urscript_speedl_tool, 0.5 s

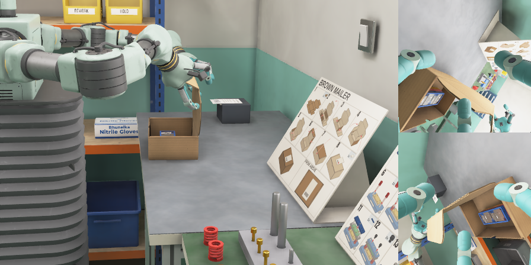R -5 306 1520, 45 62 64, -76 64 -9, 74, tips 0 -45 146, 39 22 146, -39 22 147. L 13 371 1964, 53 55 -65, 81 -56 18, 73, tips 0 45 146, 39 -22 146, -39 -23 146. Base. Camera 1288, 1 27 96, 100 -2 0

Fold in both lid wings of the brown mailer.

speedl(in_tool([0.111, -0.003, 0.097, 0.02, -0.14, 0.22]), a=5) # right
rq_move(122) # right
set_thumb([0.000, 0.000, 0.000]) # right
set_index([0.000, 0.000, 0.000]) # right
set_middle([0.000, 0.000, 0.000]) # right
speedl(in_tool([0.001, 0.000, 0.001, 0.00, 0.00, 0.00]), a=5) # left
rq_move(122) # left
set_thumb([0.000, 0.000, 0.000]) # left
set_index([0.000, 0.000, 0.000]) # left
set_middle([0.000, 0.000, 0.000]) # left
set_base([0.000, 0.000, 0.000])
